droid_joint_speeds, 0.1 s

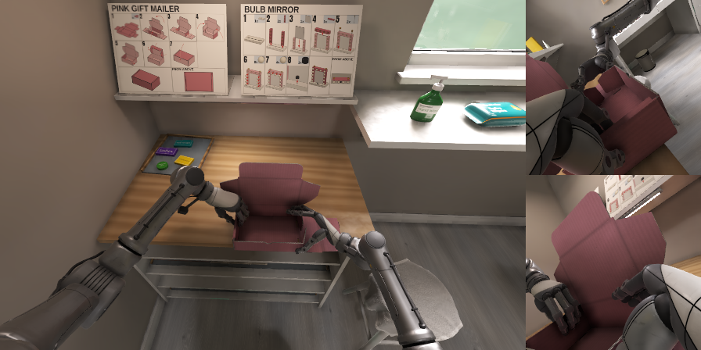R joints 4 16 -9 92 98 -48 -20, 555 -82 825, -3 95 -32, 93 14 34, 104, tips 8 -20 127, 24 109 136, 7 114 135, -6 112 130. L joints 28 25 -24 89 76 -81 -61, 584 118 810, -1 -17 -99, 6 98 -17, 3, tips 18 -47 132, 25 -67 134, 6 -66 134, -11 -65 132. Torso joints 791. Base. Head 2 45. Camera 134 4 1492, 71 3 -70, 4 -100 0

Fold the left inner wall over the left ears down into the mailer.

[0.00, 0.00, -0.01, 0.01, -0.01, 0.01, 0.01, 0.00, 0.000, 0.000, 0.000, 0.000, 0.000, 0.000, 0.000, 0.000, 0.000, 0.000, 0.000, 0.000, 0.06, 0.01, -0.23, 0.18, -0.43, -0.07, 0.38, 1.00, 0.000, 0.000, 0.000, 0.000, 0.000, 0.000, 0.000, 0.000, 0.000, 0.000, 0.000, 0.000, -0.001, 0.000, 0.000, 0.00, 0.00, 0.00]
